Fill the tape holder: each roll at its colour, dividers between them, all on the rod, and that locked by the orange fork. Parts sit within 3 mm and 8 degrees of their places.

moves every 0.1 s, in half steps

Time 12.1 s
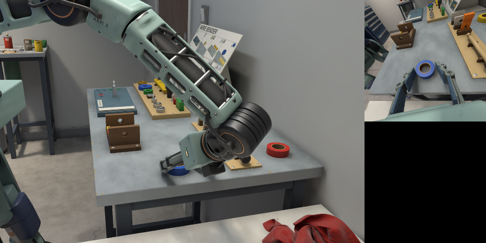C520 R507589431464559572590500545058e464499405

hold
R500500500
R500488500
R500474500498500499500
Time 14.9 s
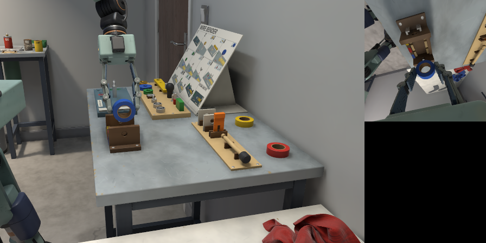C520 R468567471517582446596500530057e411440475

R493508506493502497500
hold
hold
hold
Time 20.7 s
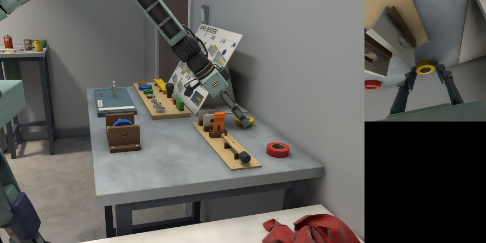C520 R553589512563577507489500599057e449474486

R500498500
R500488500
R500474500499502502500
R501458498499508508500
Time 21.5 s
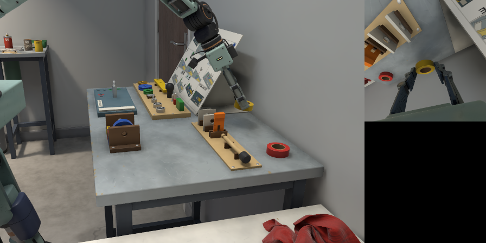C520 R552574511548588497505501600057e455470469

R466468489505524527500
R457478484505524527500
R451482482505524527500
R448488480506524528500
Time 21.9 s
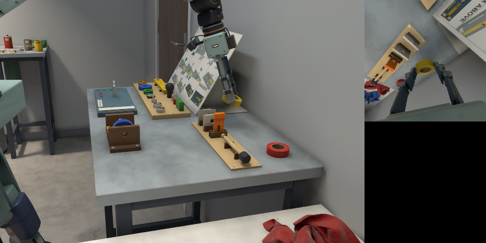C520 R542568508528596493523500597057e455469465

R443490481507524526500
R442494478509524527500
R440494477510524525500
R439496475512526526500
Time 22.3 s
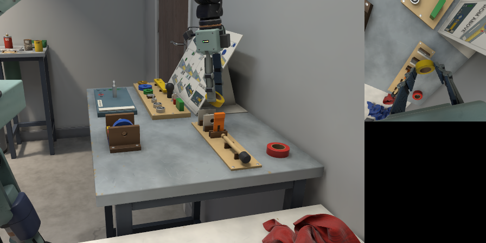C520 R531567503511599495538500592057e455466460

R436498478512526526500
R435500475513524527500
R433502474514524525500
R433500474517524523500
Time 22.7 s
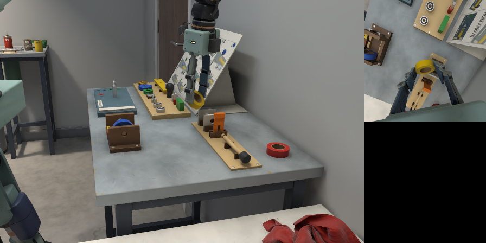C520 R517567498493600505555500584057e453462452

R432500476517524523500
R436500476517524522500
R435500475517524522500e485484443
R435498475520524520500
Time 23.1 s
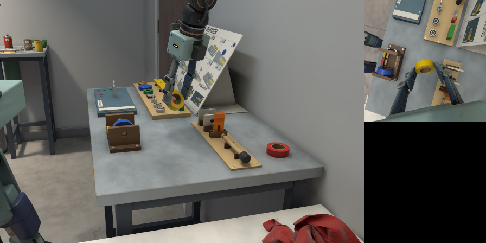C520 R501566492478595522571500571057e449457441

R432500476520526520500
R434500477521524519500
R436500476521522517500
R436500476523524517500
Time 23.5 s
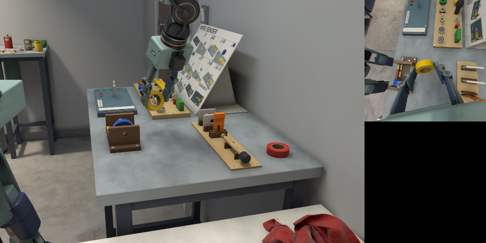C520 R488566488472588539581500559057e444453429

R436500476523524517500
R436500476525524514500
R438502478525524514500
R438504478525524512500e469504430
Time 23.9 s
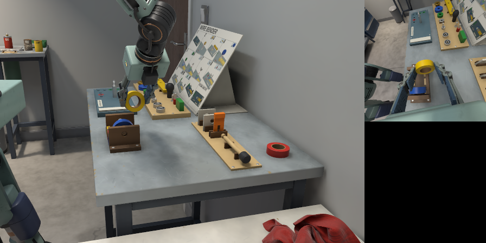C520 R475566483473576559591500542057e437451416

R444504479524522511500e469510430
R458506482521516508500e478514445
R474506490513510505500e490514464
R488504498507506503500e496508481
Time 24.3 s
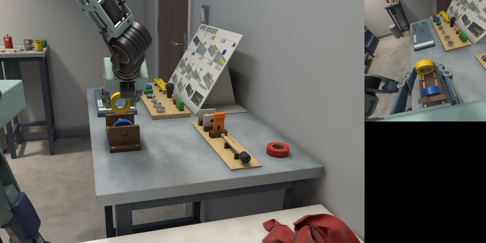C520 R465567479477564573596500529057e432453404

Re500502496
hold
hold
R501520498
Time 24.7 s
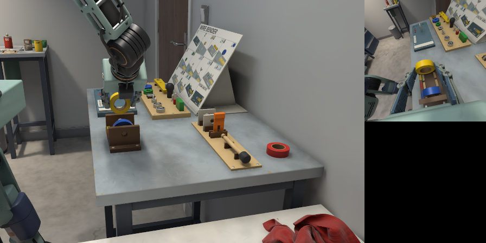C520 R465568479478564574596500529057e432454403

R501542498
R503558499
R504560500
R502546501
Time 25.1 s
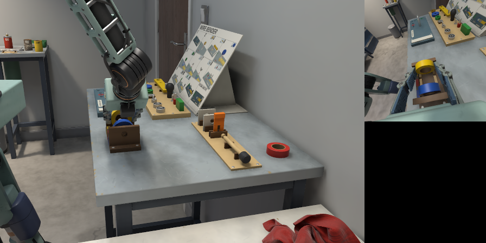C520 R466578479477563574596500529057e439462400

R500528500
hold
R501504498498502499513
hold
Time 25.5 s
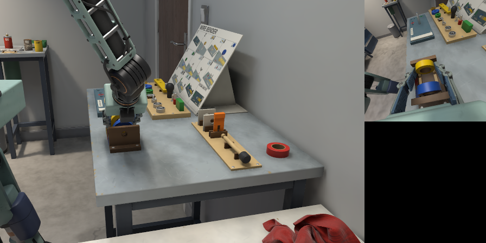C520 R465582479478563574596500529057e440464399

R503502499498500499500
hold
hold
R500500500
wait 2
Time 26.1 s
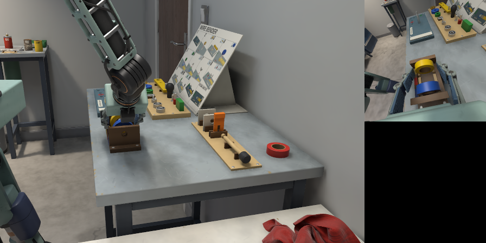C520 R465582479478564574596500529070e440464399

R500482500
R500464500500500500510
R502456501500504500500
R511456500502506501500e472476500
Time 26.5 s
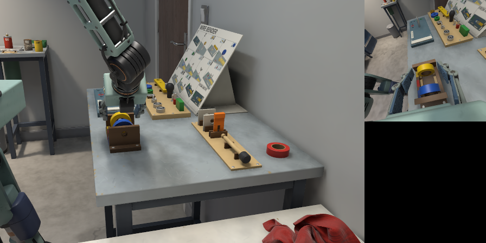C520 R466575479479564574596500527079e437459401

R540466491504510501500
R570480484504514501500
R593490480506516502500
R603494477506518500500
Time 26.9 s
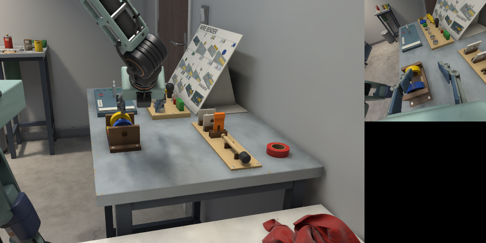C520 R479571476485562577598500519080e437460400

R608496475504520500500
R607498477504518500500
R607500478504518500500
R608500475504518500500
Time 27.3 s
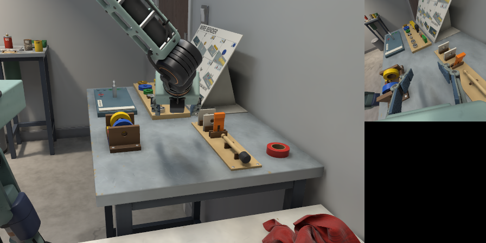C520 R505570471496559581600501504080e444468399

R605498476505518498500e529544492
R607500477505520498500e530546494
R607500477505520498500e532546501
R610500475503520497500e534548506
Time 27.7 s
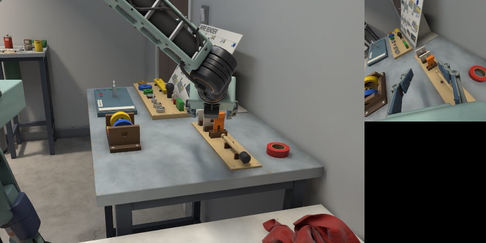C520 R529570466507556583600500491080e451478399

R607500477503518499500e533552508
R605502476504520500500e536556513
R596508479505520498500e533554515
R586512481503518497500e531556514
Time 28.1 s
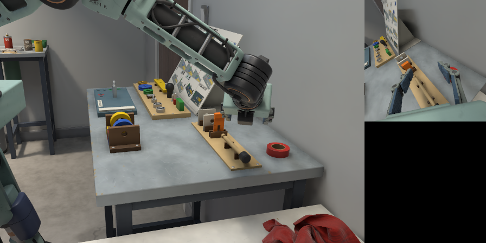C520 R548571462517554583598501480080e459490403

R577516484503516497500
R572524485503518497500
R565536486503518497500
R556546487503518497500
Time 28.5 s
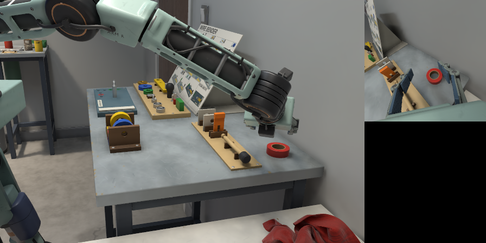C520 R565577458528551581594501467080e465503406

R538550491503516497500
R519544496503512497500
R507524498
R503510499
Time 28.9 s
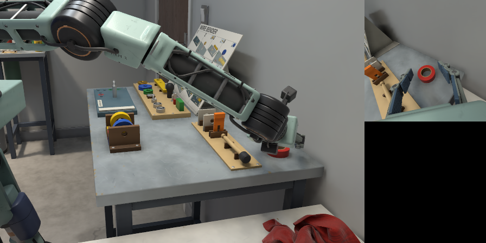C520 R569585457534549580592500461080e466512407

hold
hold
R500510500
R500520500
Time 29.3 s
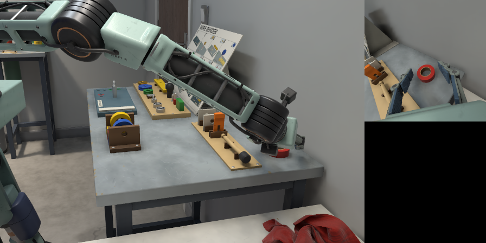C520 R569586457534550580592500461080e466512407

R500522500
R500516500498500499490
R500510500
R500506500
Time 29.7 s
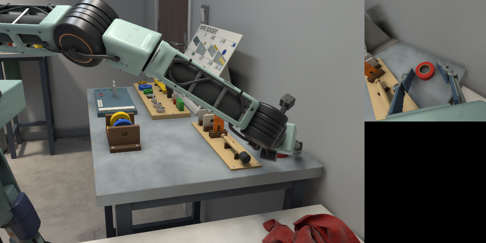C520 R569589457534550580592499461070e467515407

hold
hold
R500500500500500500482
hold
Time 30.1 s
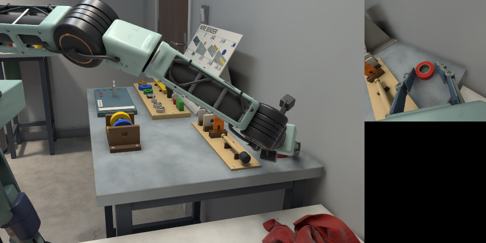C520 R569590457534550580592499461064e467515407

hold
hold
R500496500
R500484500499500502500
R500466500497498503500
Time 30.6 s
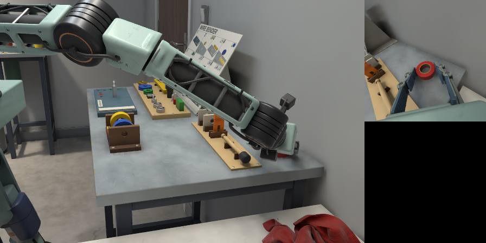C520 R569588457534550579592500461057e467514407

R500440500485494505500
R497418501476490508500
R489418502472486511500
R476428506470486512500
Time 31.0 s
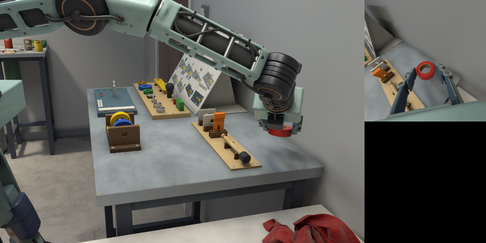C520 R568573457526563573594499467057e467500413

R458448510468486511500
R441460514469484509500
R427474517469484509500
R421484517467484509500
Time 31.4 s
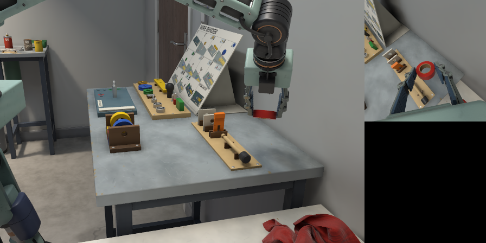C520 R559565459515579560597499476057e463481422

R414488519467484509500
R407492520465484508500
R404496521466484506500
R404500521466486506500e450430552
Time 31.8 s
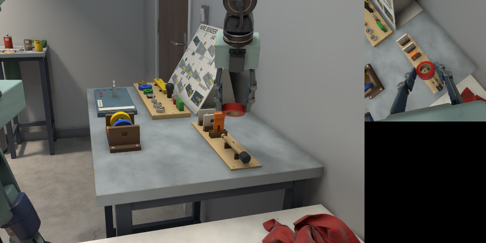C520 R537562464505593537599499489057e453462432

R403502523466486506500
R401500524466484504500
R401500524465484502500
R402500523465484502500
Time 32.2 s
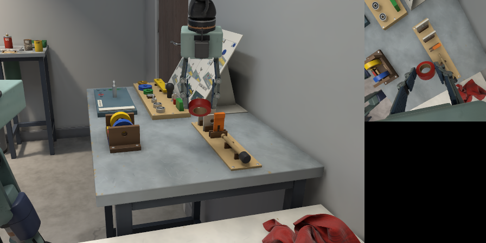C520 R518562467501599516600499499057e440448444

R403502523465484502500
R403502523465486502500
R403500523466486500500
R403502523467486498500
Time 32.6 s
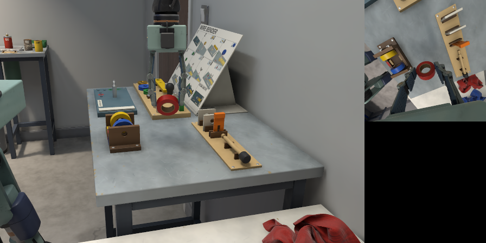C520 R495563472502599487599499512057e427441456

R406504522467486496500
R406506522467486496500
R411508522465486495500
R420512519467486496500
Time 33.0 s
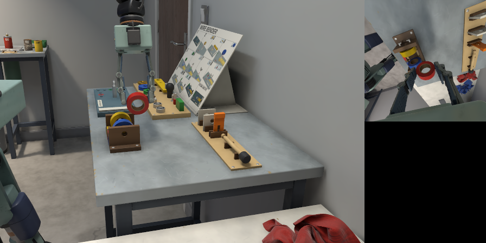C520 R475564476510593464597499523057e416438464

R441516514475488497500e494506532
R467516507484492496500
R487510501492498499500
hold
